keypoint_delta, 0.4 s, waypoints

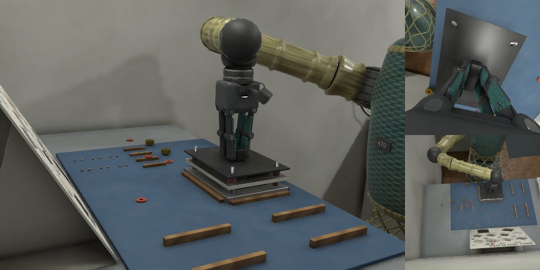R 79 254 900, 0 100 1, -89 1 -46, 22. Base. Camera 342, 1 24 97, 100 -3 0

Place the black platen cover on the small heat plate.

R500499500510500506489500495 B500500500
